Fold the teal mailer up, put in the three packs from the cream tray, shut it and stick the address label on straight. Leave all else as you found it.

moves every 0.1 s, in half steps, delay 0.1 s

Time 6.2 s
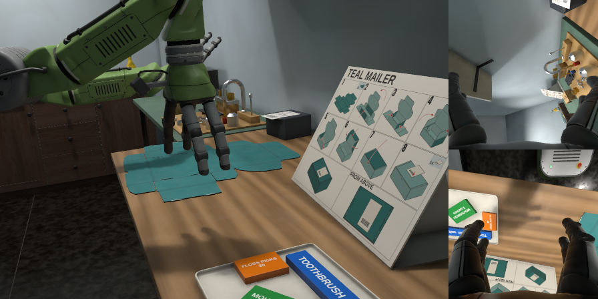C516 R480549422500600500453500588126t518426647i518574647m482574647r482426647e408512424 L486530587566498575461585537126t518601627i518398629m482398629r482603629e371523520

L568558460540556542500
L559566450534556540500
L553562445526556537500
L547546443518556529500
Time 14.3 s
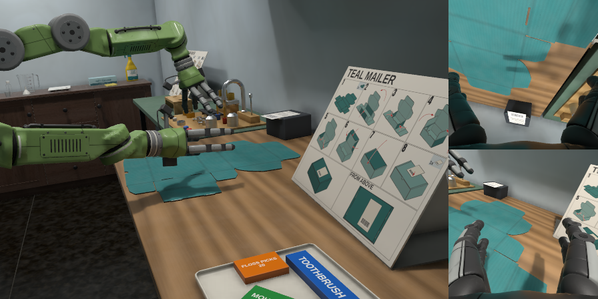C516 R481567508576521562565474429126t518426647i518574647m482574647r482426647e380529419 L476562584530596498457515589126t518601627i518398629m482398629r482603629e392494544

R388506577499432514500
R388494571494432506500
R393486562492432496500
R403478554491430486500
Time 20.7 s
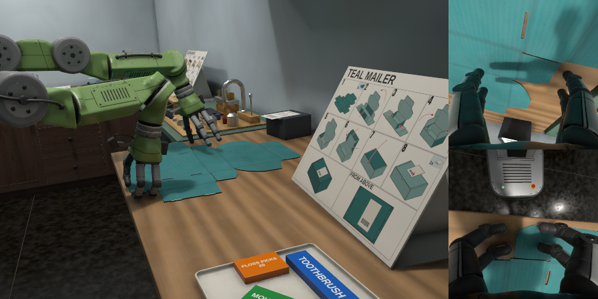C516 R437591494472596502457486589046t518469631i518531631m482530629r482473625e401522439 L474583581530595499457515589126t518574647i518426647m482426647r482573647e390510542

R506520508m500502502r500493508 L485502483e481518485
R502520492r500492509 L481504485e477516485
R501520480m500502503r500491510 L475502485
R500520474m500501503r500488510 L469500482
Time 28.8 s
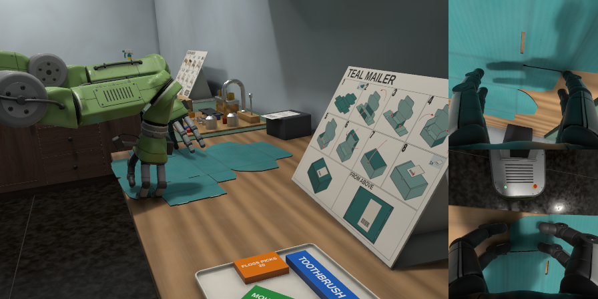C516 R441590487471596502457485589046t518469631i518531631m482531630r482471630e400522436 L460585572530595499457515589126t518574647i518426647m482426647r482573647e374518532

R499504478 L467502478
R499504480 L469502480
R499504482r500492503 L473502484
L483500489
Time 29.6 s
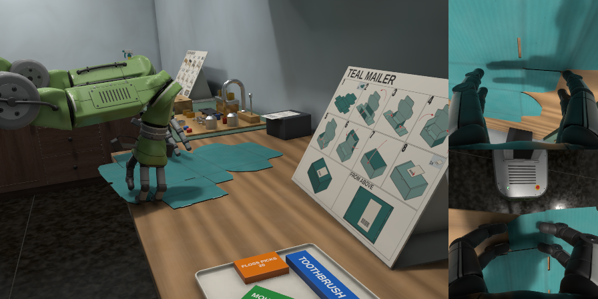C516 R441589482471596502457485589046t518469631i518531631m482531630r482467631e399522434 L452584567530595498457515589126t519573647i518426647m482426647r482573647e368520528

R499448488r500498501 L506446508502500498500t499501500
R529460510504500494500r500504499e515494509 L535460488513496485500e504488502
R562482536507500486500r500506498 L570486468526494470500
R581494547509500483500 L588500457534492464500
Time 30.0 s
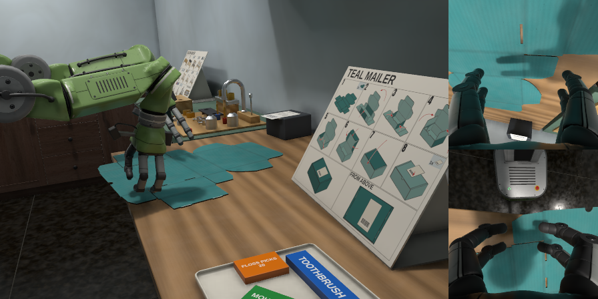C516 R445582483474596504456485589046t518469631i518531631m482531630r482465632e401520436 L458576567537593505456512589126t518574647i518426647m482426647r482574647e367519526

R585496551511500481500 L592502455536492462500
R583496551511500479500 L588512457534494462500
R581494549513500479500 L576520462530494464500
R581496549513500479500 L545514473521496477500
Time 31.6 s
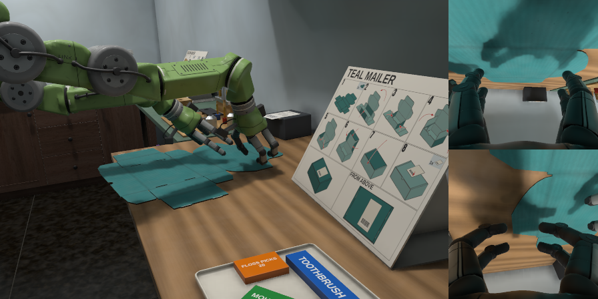C516 R515582525522592531448484584046t518469631i518531631m482531630r482469631e438514461 L483579557563570534452500588126t518574647i518426647m482426647r482574647e368527518

hold
hold
R500516502e510480507 L502518502e508490504
R504530504e515482511 L504534504e510488503
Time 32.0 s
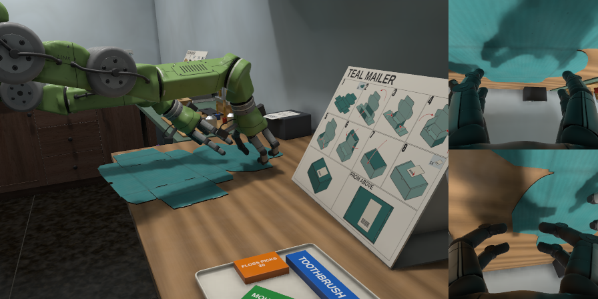C516 R514582524523592532448484584046t518469631i518531631m482531630r482469631e437515460 L482579557563570534452500588126t518574647i518426647m482426647r482574647e368527518

R504528504 L504532502
R500522500 L498526500
R498512500 L498518498500500498500
R496508500 L496526498
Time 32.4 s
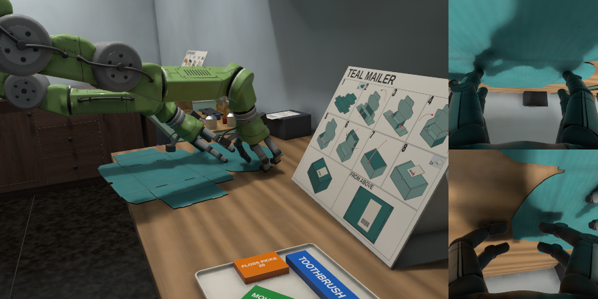C516 R515589525523592532448484584046t518469631i518531631m482531630r482469631e439513462 L484585557564569534452500588126t518574647i518425646m482426647r482574647e370527518

L496526498i500501500
R500506500 Lt502499501
hold
hold
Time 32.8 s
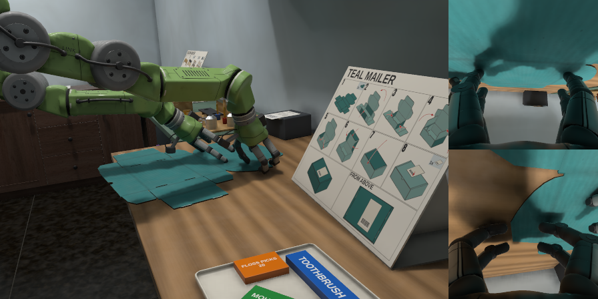C516 R515589525523592532448484584045t518470630i518531631m482531630r482469631e440512462 L484585557565568534452502588126t517575646i518426646m482426647r482574647e370527519

Rt500499501
Lt503498501
hold
Lt503497501
Rt500498501
Rt500498502 L494526500i500500501
hold
Lt503497501
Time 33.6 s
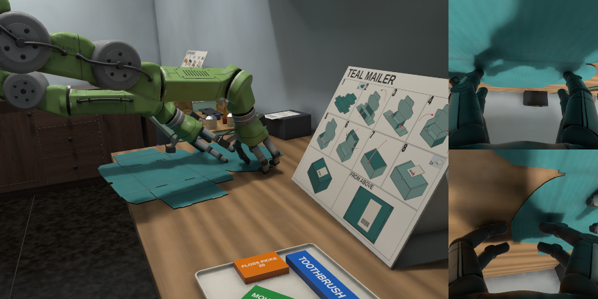C516 R515589525523592532448484584045t518469630i518531631m482531630r482469631e440512463 L484585557565569534453501588126t518575647i518426647m482426647r482574647e370527519

hold
Lt503497500
R498506504
R495506512 Li500501500
R491506517
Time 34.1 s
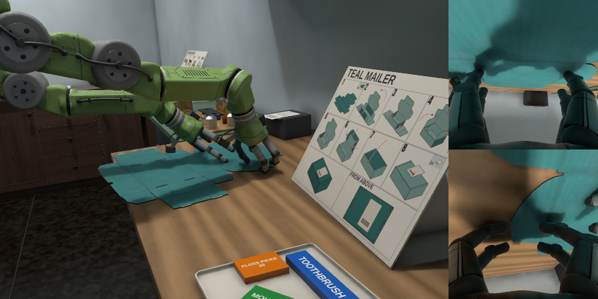C516 R515589526523592532448485584047t518468631i518531631m482531630r482469631e440512463 L484585557565568534453501588126t518575646i518425647m482426647r482574647e370527519

R491506517 Lt503496502
R493506510
Rt500502501 Li500502501
R496502504508496506500t500504501
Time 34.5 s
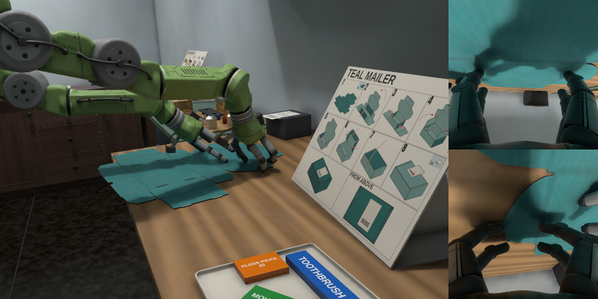C516 R513589528524592531448485584050t518465631i518531631m482531630r482469631e439512464 L484585557565568534453501588126t519575646i518426646m482426647r482574647e370527519

R496496504515494509500t500505500 Lt502495502
R496492502519494509500t500506500
R498488502521492511500t500508499
R496482504521492511500t500509498 Lt502494502
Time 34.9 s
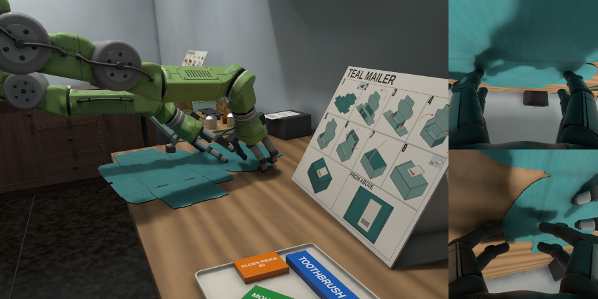C516 R513587528515589542444472578051t518463633i518531631m482531630r482469631e441512460 L484585557565569534453501588126t519575646i518426647m482426647r482574647e370527519

R496480506521492511500t500510497
R494478508519494509500t500511497
R493474512514496507500t500512497 Lt502493503
R491474517510496505500t500513497
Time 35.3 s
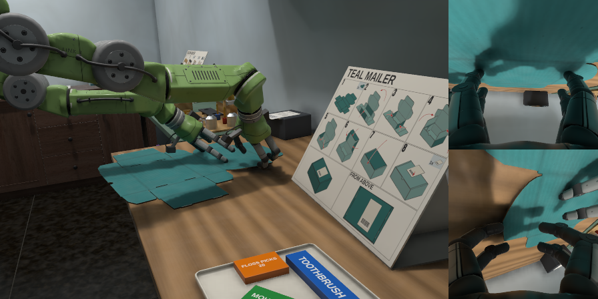C516 R513583528509585552443461572051t518464633i518531631m482531630r482469631e442512458 L484585557565569534453501588126t519575646i518426647m482426647r482574647e370527519

R489476521t500514496
R485480525 Li500501500
R484484527t500511498 Lt502492503
R491490513500502502500
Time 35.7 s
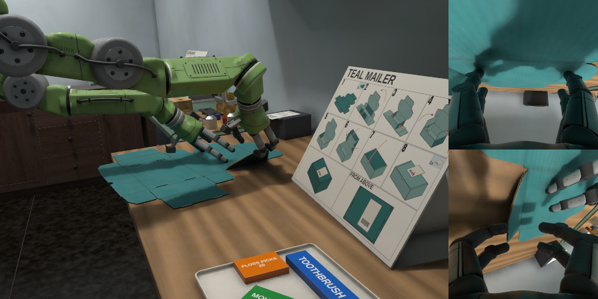C516 R511576531507583555442459570042t518473629i518531631m482531630r482469631e442511458 L484585557565568534453501588126t519575646i518426646m482426647r482574647e370527519

R502494492498504502500t501503502 L494524498
R509496479498510502500t500498502 L494496498
R511502475498516504500t500493502 L494460496
R506512474496522508500t500492501 L490446463t502495501i500503501
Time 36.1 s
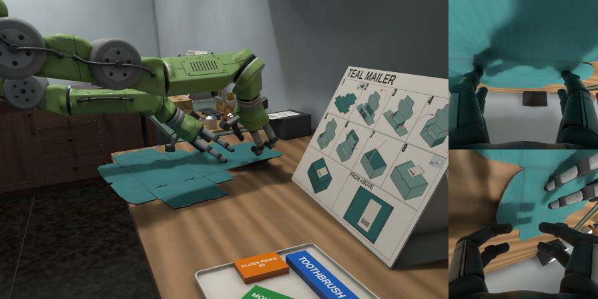C516 R512576528509585552448459575040t518475630i518531631m482531630r482469631e441512456 L483582557563570534452500588126t520569649i518426646m482426647r482574647e369526518

R502514474499526510500t500494500 L477458417t499502499i500500501
R498516474499528510500 L454478404t498506498i500499500
R499518476499528510500 L435488416t498506498
R499522484499524510500 L420496431
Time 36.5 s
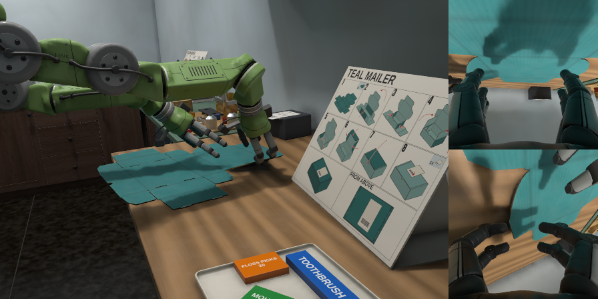C516 R514579523512586549465457583046t519469631i518531631m482531630r482469631e439513455 L476576541563569535452500588126t519572648i518426647m482426647r482574647e362526514

R500526492497518510500 L408502441
R498528500495512510500 L403504446
R494528506495504510500 L403504448
R494516506496500506500 L405516449
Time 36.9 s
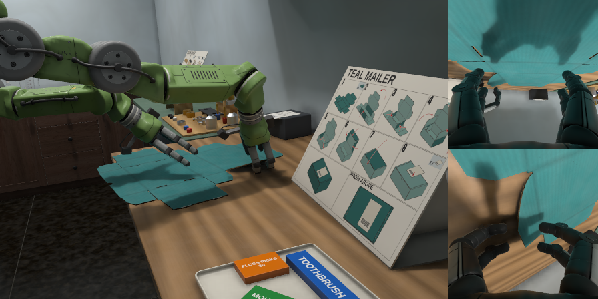C516 R513586522509589545480457588046t518469631i518531631m482531630r482469631e442511457 L454577527563569534452500588126t518574647i518426647m482426647r482574647e337526512

R496504502 L413532451
R492500508500500500500e502498502 L442538467e459514512
R485498519504500502500e500498506 L475538487e486520505
R483498525506500504500e499498510 L496536498e500508500
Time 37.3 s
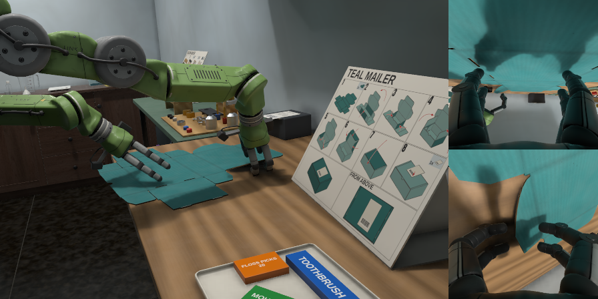C516 R512587525508589546480456588046t518469630i518531631m482531630r482469631e443510458 L441585520563569535452500588126t518574647i518426647m482426647r482574647e327528514

R484498527506498502500 L500534500
R484498529508498502500 L496534500
R486496527510498501500
R501488520518496501500 Lt503495502
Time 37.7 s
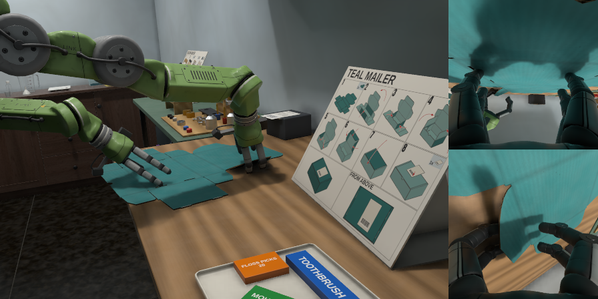C516 R508586531506586551480451585047t518468631i518531631m482531630r482469631e442511460 L442586520564568535452501588126t515578645i518426646m482426647r482574647e329528514

R519478513528494500500 Lt503494502
R524464507532490500500 Lt504493503
R518456501534488498500t500502500
R502446498538484496500 Lt505492504
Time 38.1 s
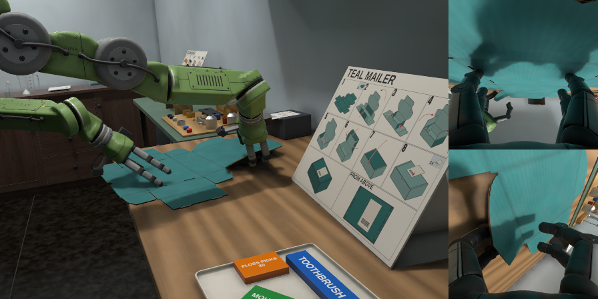C516 R511578533502572569474434570047t518468631i518531631m482531630r482469631e445512455 L442586520564569535452501588126t516578645i518426646m482426647r482574647e329528514

R488438495538478496500 Lt505491504
R479432489538476502500 Lt505490504
R473430486539474508500t500503499 Lt506490504
R469434482537476514500 Lt506489503
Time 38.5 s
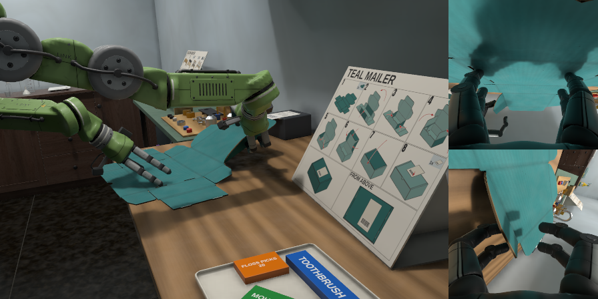C516 R506564531489550586464417544048t518467632i518531631m482531630r482469631e445515449 L442586520564569535452500588126t516577646i518426646m482426647r482574647e329528514

R467442478535478520500t500504498 Lt507488503i500501501
R462448472535478524500t500505498
R458448470534480528500 Lt506487504
R450454467528480530500 Lt506486504
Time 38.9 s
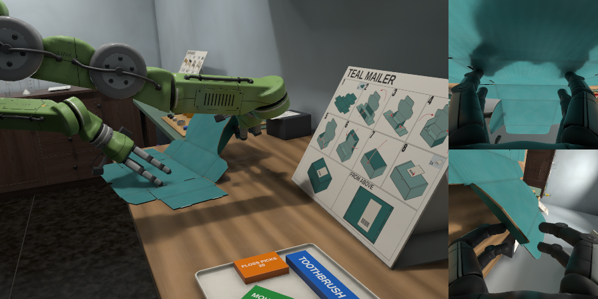C516 R500552526472527592472406519047t518468630i518531631m482531630r482469631e447514445 L442586520564569535453500588126t518577645i518425646m482426647r482574647e329528514

R440460463522478529500
R434468462512478527500 Lt506485505
R428482462504482528500
R424498462495488524500 Lt506484505i500502501
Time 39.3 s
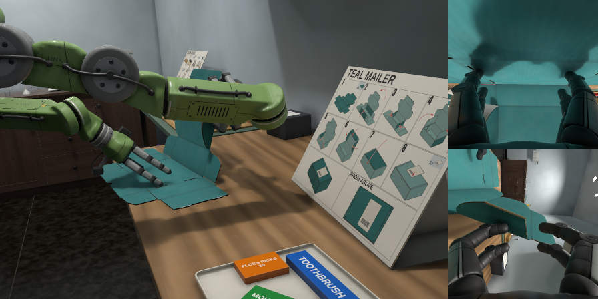C516 R484543516455507589492400504044t518471629i518531631m482531630r482469631e442516440 L442585520564569535453499588126t518577645i518425646m482426647r482574647e329528514

R424510466487494519500
R447512479489496513500t500500501 Lt506483505
R478506493 Li500503501
Lt506482506
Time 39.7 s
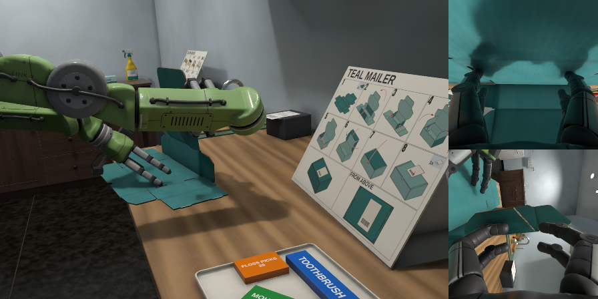C516 R473544511453509588500401510044t518471630i518531631m482531630r482469631e432520437 L442585520564568535453499588126t518576645i518425646m482426647r482574647e329528514

Rt500499501
Lt506481506
R496506502t500498502 Li500504502
R480520499486498501500 Lt506480505
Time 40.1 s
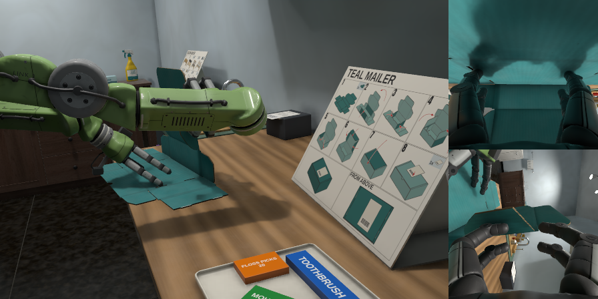C516 R473544511452508587501400510044t518471630i518531631m482531630r482469631e432519437 L442585520564568535453499588126t518576646i518425646m482426647r482574647e329528514

R460536496472498498500t500497502
R456546507463496492500 Li500505502
R465552518457494488500t500496502 Lt505479505
R472564530453494487500t500499500 Li500505502
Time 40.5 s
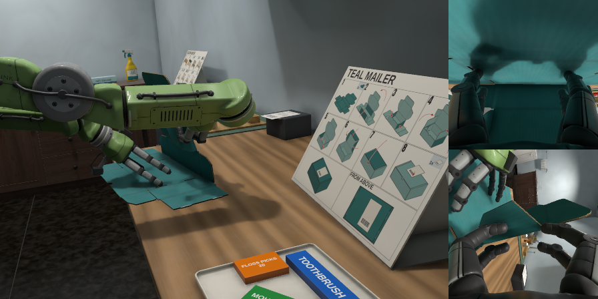C516 R466552510451531581494406533047t518468632i518531626m482531630r482469631e425520437 L442585519564568536453499588126t519575646i518427647m482426647r482574647e329528514

R474566544453494485500i500500506
R478562543453494483500t500501499i500501505 Li500500501
R482560537453494481500
R486560529455494481500i500500502m500496501 Li500501501
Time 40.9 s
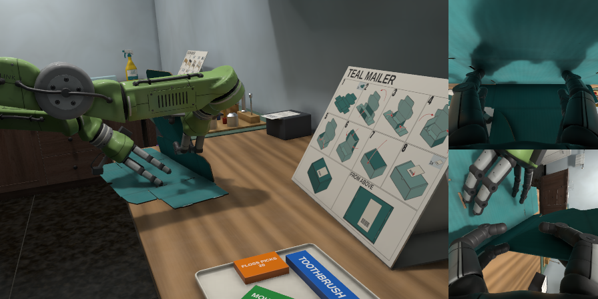C516 R463563516453556568483419556047t518469631i518531632m482534630r482469631e424520441 L442585520563568536452498588126t519572647i518427647m482426647r482574647e329528514

R487558525457494482500m500495501 Lt505484504
R487560521459492482500m500493501 Li500501500
R485568521461490484500i500500499m500490503 Lt505484504
R483578521463490486500m500487505 Lt505484504
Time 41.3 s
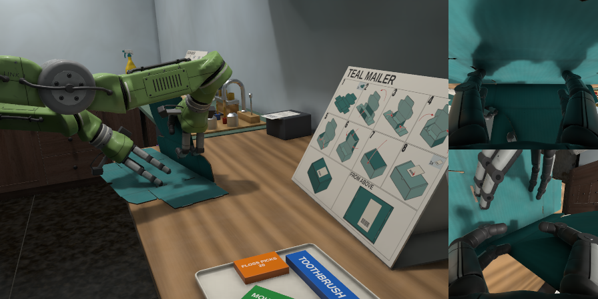C516 R464569519464578551471438573046t518469631i518531633m482541626r482473629e422519447 L442585519564568536452499588126t519573647i518430648m482426647r482574647e329528514

R481582521463488488500m500484506r500494503 Lt504485504i500497499
R485548523480490501500i500499499m500480502r500494503 Li500495498
R495502516501494516500i500499499m500479499r500494502 Li500493497
R513476513513500519500i500499499m500482498r500497501 Li500491497
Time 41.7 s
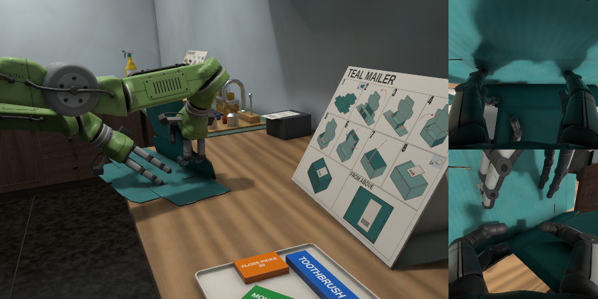C516 R463574521461577550471438573045t518469631i518530631m482532634r482466632e424520449 L442585520563568537450499587126t519573647i518431648m482426647r482574647e329528514

R535464514523502519500m500486496 Lt503486504i500491497
R551462513529502514500i500501499m500491495r500504499 Lt503488503i500492497
R563468514533502508500i500502499m500494495r500508498 L494536500t503490503
R569480518534500498500m500496494r500512497
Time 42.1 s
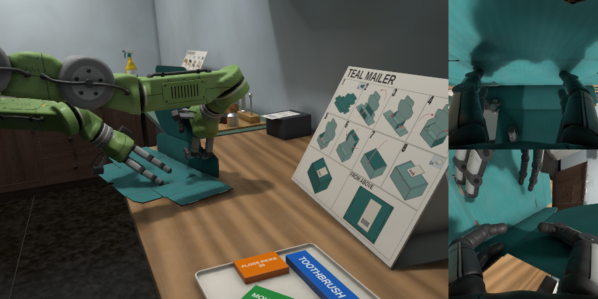C516 R469569525454562564482423562045t518469631i518529630m482525633r482458634e430518449 L442585520563568538450498587126t517568648i518424646m482426647r482574647e330528514

R573490520533500490500m500497495r500514496 Lt506495502
R577494512529498484500i500502500m500498495r500515496 Lt507498501
R568506500521498483500m500500496r500511496 Lt507500500i500502501
R567500480513500481500m500500497r500511495 Lt508503499i500504502
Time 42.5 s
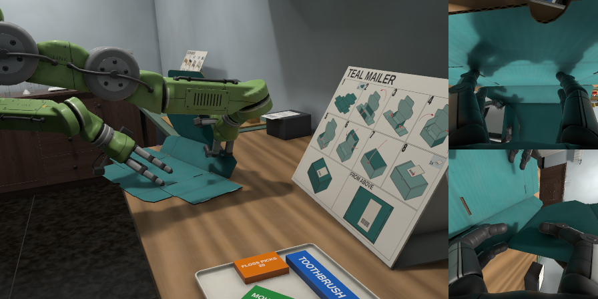C516 R484568528457548576480412544046t518469631i518531630m482527630r482467634e445514450 L443585520564568537452498588126t515563650i518420644m482426647r482574647e330528514

R564496458505500484500i500501501m500500497r500510493 L486532503t508506498i500506503
R549502441493498486500m500502499r500502498 L486504503t509504498i500507503
R542496431485500485500m500504501r500496501 L486470507494498504500t509504498i500508503
R538490422477500483500i500499500m500504503r500494503 L508460534491498511500t508504498i500507503
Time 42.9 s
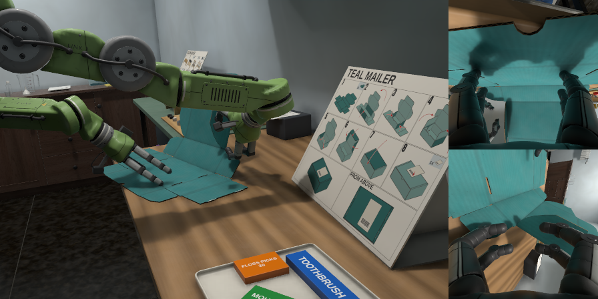C516 R496568518461553576472415545047t518469631i518532631m482527628r482475628e450511447 L442584520563569535452498588126t521570648i518424646m482426647r482574647e329527514

R529488416473500484500m500504503 L532472566483498523500t499503499i500502501e553492481
R499488418475488483500 L530490576482500531500t495502500i500499500
R460492424477472487500r500498501 L522496567482500531500
R438494429477464487500r500499500 L509502558482500533500t496501500
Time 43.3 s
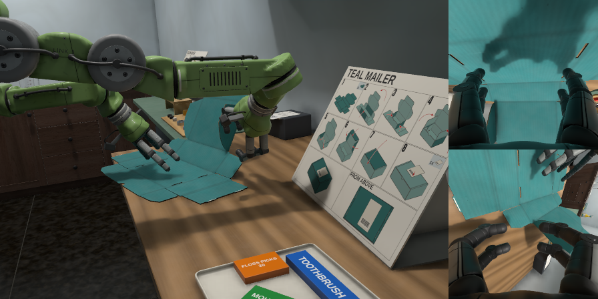C516 R497566498464571560456430557046t518469631i518531631m482531631r482470631e446510440 L448580535546585526452500588126t521574647i518427647m482426647r482574647e341524512

R434494432477460487500 L503504554482500533500
R435496444481458487500 L499510552482500531500
R437498458485458487500 L501516548484500529500
R442500473491458486500 L500514532489500521500
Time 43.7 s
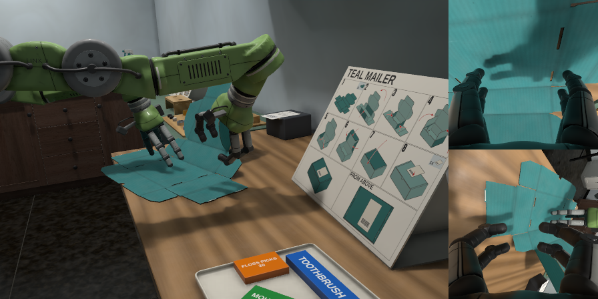C516 R484565484459583539433444549046t518469631i518531631m482531631r482469631e435511439 L448583546525596513452501588126t519574647i518426647m482426647r482574647e358520517

R447502487497456484500
R450502495501456484500e464500506 Le504502502
R452502501503458484500e464494506 Le502506500
R454504509505458484500e466500506 Le502506500
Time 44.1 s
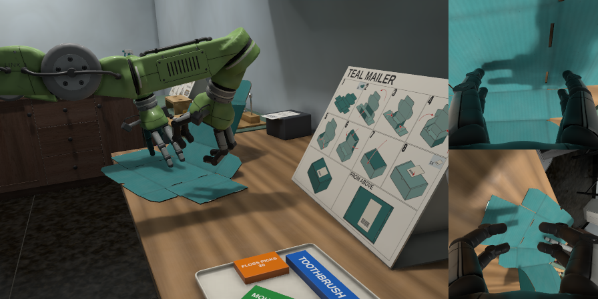C516 R474565482461588526414455525046t518469631i518531631m482531631r482469631e426512439 L448584547521597511452500588126t519574647i518426647m482426647r482574647e360520518

R459506512507458486500
R461504514509460485500e466510502 Le502504500
R461504514509460483500e464512500
R459506514509460481500
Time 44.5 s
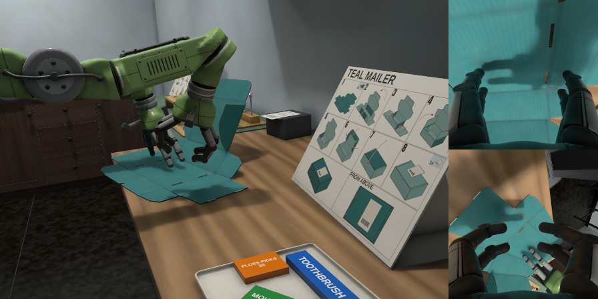C516 R466566485465591521407464498046t518469631i518531631m482531631r482469631e420513439 L448584547521597511452500588126t519574647i518426647m482426647r482574647e360521518

R455506513507460482500
R451506515507462482500
R445508519507462480500 Le504490500
R433512524504466474500
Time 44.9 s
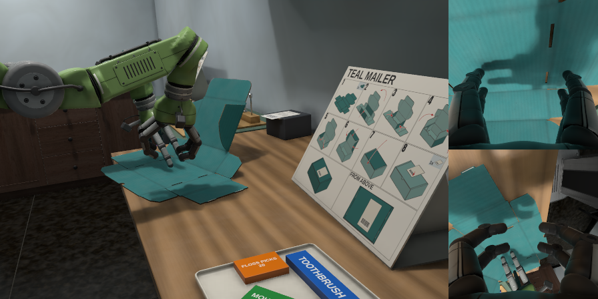C516 R457568488473595516408480468046t518469631i518531631m482531631r482469631e410518438 L448584547521597511452500588126t519574647i518426647m482426647r482574647e360521518

R420518529502472470500
R404524536498484464500
R394528540496496460500
R396534538498502458500
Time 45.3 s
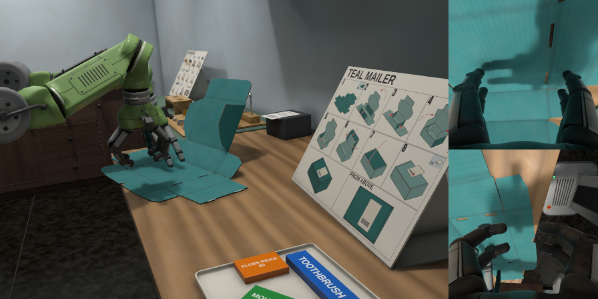C516 R439573495496599513412503452046t518469631i518531631m482531631r482469631e394527432 L448584547521597511452500588126t519574647i518426647m482426647r482574647e360520518

R410540533501504456500
R439550526510502457500
R471556518516502461500
R490538509513500475500
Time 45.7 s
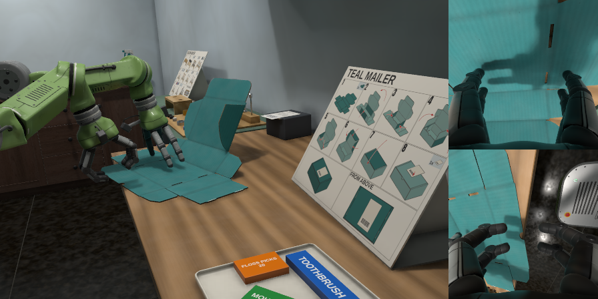C516 R423584502532593517418536455046t518469631i518531631m482531631r482469631e384536418 L448584547521597511452500588126t519574647i518426647m482426647r482574647e361520518

hold
hold
R500500498502500500500
hold
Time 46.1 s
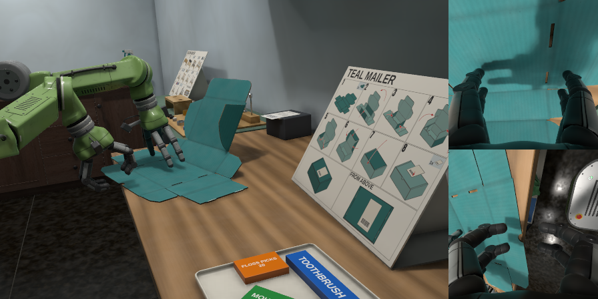C516 R423585503536591519420541456046t518469631i518531631m482531631r482469631e384536416 L448584547521597511452500588126t519574647i518426647m482426647r482574647e361520518

hold
R547490481496494506500
R596478462493488510500
R614474455493488512500
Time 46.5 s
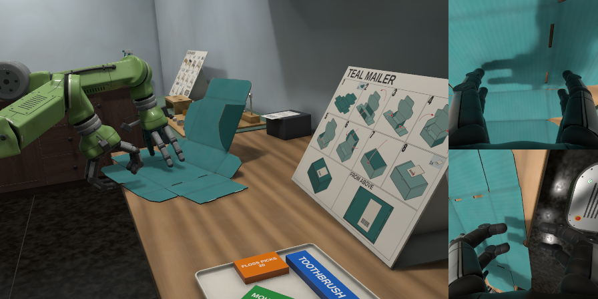C516 R433583499531593519420536451046t518469631i518531631m482531631r482469631e383536417 L448584547522597511452500588126t519574647i518426647m482426647r482574647e361520518

R614474455493488512500
R614478459492490508500
R616482467494494504500
R619486473
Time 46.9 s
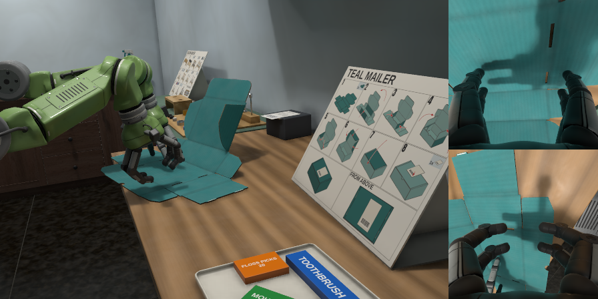C516 R458579490522596516422527444046t518469631i518531631m482531631r482469631e390535428 L448584547522597511452500588126t519574647i518426647m482426647r482574647e360520518

R621488477
R619492483500500498500
R616496497
R610504528
